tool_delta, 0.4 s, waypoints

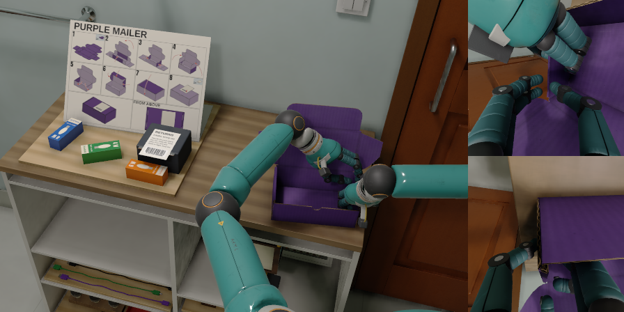R 341 971 974, -2 84 54, -100 -5 4, 2, tips 0 -15 144, 12 4 145, -12 3 145. L 334 905 1003, 74 67 -2, -66 74 10, 10, tips 0 14 145, 12 -13 146, -12 -13 146. Base. Camera 995, 2 64 76, 100 -4 0

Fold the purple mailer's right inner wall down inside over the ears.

R501499501500500500498t500507498i500493497m500491495 L497486501505497503490t500495500i500506500m500505500 B500500500
